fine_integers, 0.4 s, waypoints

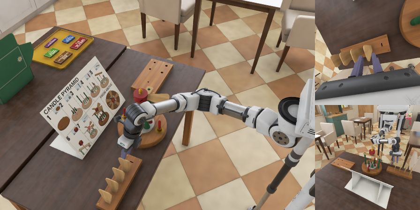R 799 245 152, 16 21 -96, -9 -97 -23, 24. Base. Camera 418 778 1146, 28 -62 -73, -91 -41 0
79946,24460,15217,-29074,1580,-2219,2441,0,0,0

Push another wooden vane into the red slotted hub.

80448,25782,12217,-31144,95,-288,2441,42,-34,0
